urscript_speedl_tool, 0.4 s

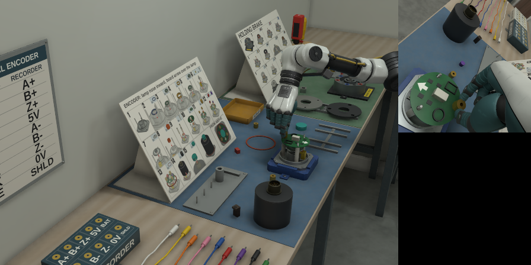R 255 687 1327, 0 100 0, -46 0 -89, 2, tips 13 35 124, 16 61 125, 6 44 71, -10 40 62, -21 39 56. Base. Camera 797, 0 46 89, 100 0 0

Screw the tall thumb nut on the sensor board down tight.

speedl(in_tool([0.002, -0.001, 0.000, 0.00, 0.00, 1.90]), a=5)
rq_move(255)
set_thumb([0.000, 0.000, 0.000])
set_index([0.001, -0.003, 0.000])
set_middle([0.000, 0.000, -0.007])
set_ring([0.000, 0.000, -0.007])
set_little([-0.001, 0.000, -0.006])
set_base([0.000, 0.000, 0.000])
